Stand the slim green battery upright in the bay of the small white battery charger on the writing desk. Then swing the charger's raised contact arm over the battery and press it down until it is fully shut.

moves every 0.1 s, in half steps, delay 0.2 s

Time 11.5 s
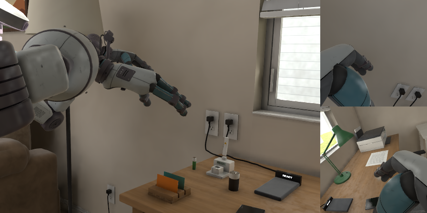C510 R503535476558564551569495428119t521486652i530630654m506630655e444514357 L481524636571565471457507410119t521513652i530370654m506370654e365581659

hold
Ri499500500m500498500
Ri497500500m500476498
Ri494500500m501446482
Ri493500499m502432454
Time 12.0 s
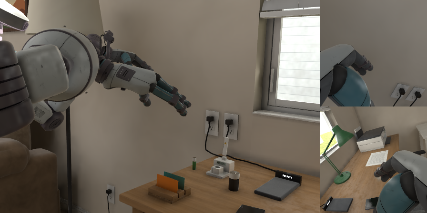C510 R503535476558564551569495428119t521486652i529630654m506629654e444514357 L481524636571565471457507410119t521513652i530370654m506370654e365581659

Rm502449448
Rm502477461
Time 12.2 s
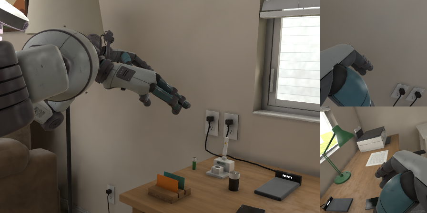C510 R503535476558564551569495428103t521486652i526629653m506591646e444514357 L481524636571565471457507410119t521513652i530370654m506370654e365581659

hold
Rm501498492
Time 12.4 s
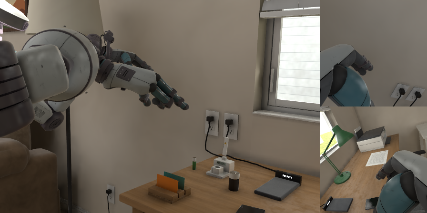C510 R503535476558564551569495428085t521486652i522626654m508557607e444514357 L481524636571565471457507410119t521513652i530370654m506370654e365581659

Ri499499500m500500494
R505508513t500503501i499496500
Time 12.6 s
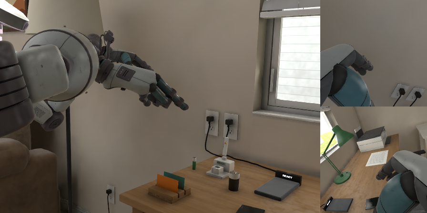C510 R503535476558564551569495428083t521486652i522625654m508555598e444514357 L481524636571565471457507410119t521513652i530370654m506370654e365581659

R512522534498496502500t500507501i499493500
R521542559495494505500t500510501i500493499
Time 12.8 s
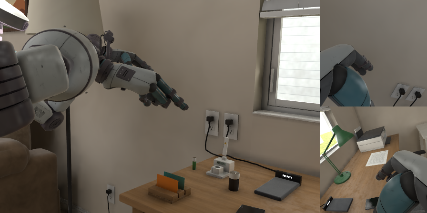C510 R503535476558564551569495428082t521486652i522623655m509554594e444514357 L481524636571565471457507410119t521513652i530370654m506370654e365581659

R531556580495492507500t500511501i500493499
R533564593495490507500t500510500i500493499e571518579
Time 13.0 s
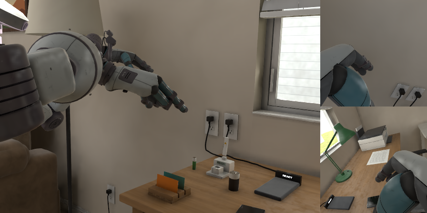C510 R505537481556565551570495429075t522491653i521618656m508555593e446515359 L481524635571565471457507410119t521513652i530370654m506370654e365581659

R535564597493490505500t500511500i500492500e570516585
R533564595493490505500t500511500i500490500e564520586
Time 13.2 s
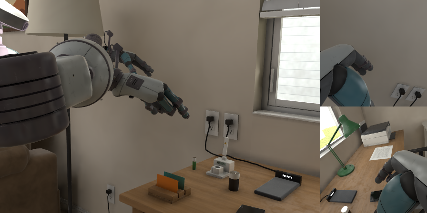C510 R508544489553567552573496431066t522498653i521613655m508555593e453516366 L481524635571565471457507410119t521513652i530370654m506370654e365580659

R533564595495490505500t500511500i500489500e558524588
R533564595495490507500t500511500i500489500e552522585
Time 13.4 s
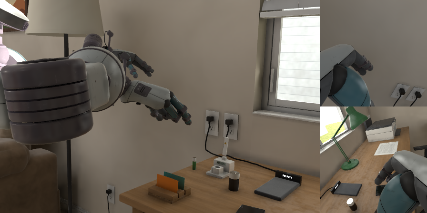C510 R511550499549570552575496434057t522504653i521608655m508555593e460518374 L481524635571565471457507410119t521513652i530370654m506370654e365580659

R533566595495490507500t500510500i501489500e548524586
R535564595495490505500t500510500i501490500
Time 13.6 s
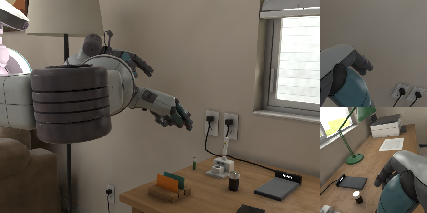C510 R515557509546572552577496437047t522511653i521601655m508555593e466520383 L481524636571565471457507410119t521513652i530370654m506370654e365580659

R535562595493490505500t500509500i500495500
R535564595493490505500t500499500i500499500
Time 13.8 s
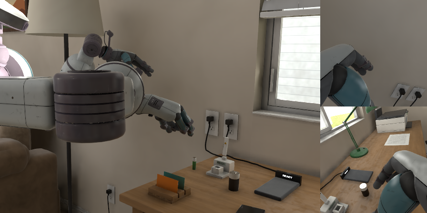C510 R518564519542574552580497439037t522517653i522595655m508555593e472523392 L481524636571565471457507410119t521513652i530370654m506370654e365580659

R535562595495490505500t500506499i501491499m500500498
R532562588495492505500t499500500i500498500m500499500
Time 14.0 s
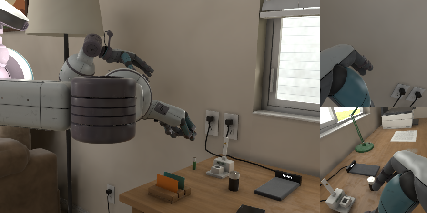C510 R522570528539577551582498442030t522522653i522591655m508555593e476526401 L481524635571565472457507410119t521513652i530370654m506370654e365580659

R529554580495492505500t500505500
R524544567498494504500t500503500i500499500m500500501e514514564
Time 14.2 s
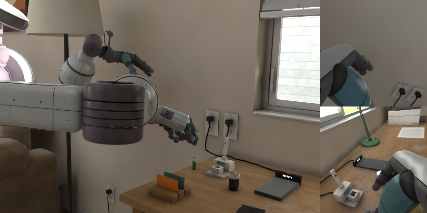C510 R525577538535578551584499445028t522523653i523588654m508555592e479529410 L481524636571565471457507410119t521513652i530370654m506370654e365580659

R520534553498494504500t501512498i501490498m500500497
R514520532t500502500i500501500m500501500
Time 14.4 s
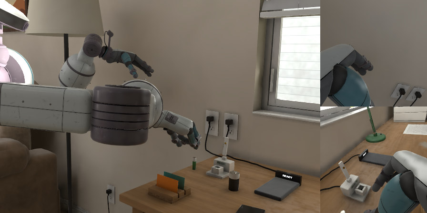C510 R528583546532580551585499447027t521524653i522588655m508554593e481531418 L481524636571565471457507410119t521513652i530370654m506370654e365580659

R507510513
Ri499507501
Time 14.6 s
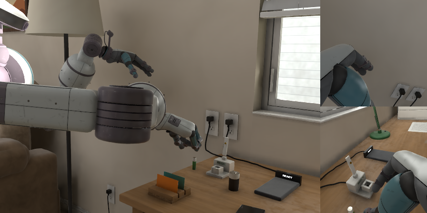C510 R529586551530581550586500449018t522530652i523583654m508554591e482532424 L481524636571565471457507410119t521513652i530370654m506370654e365580659

Rm500500501
hold
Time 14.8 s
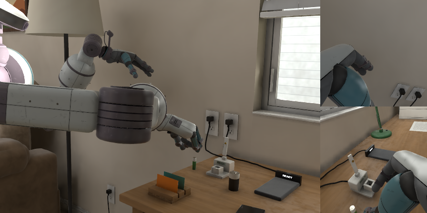C510 R530587552530581550586500449023t522528653i523588654m508555592e483533426 L481524636571565471457507410119t521513652i530370654m506370654e365581659

hold
R504514515t500503500i500499500
R509530529t500502500i499500500
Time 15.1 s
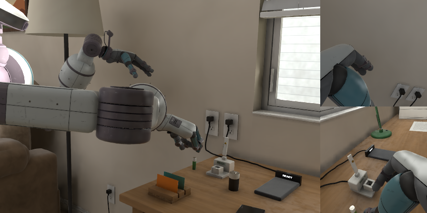C510 R530587552530581551586500449024t521527653i522589655m508555593e483533425 L481524636571565471457507410119t521513652i530370654m506370654e365581659

R515546544t500507499i500494499m500500499
R521552547t500501500i500499500m500499500
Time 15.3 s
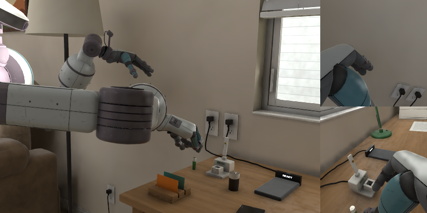C510 R530587552530581551586500449024t521527653i522589655m508555593e483533426 L481524635571565471457507410119t521513652i530370654m506370654e365581659

R521548545m500500501
R518540536t501506499i501494499m500500499
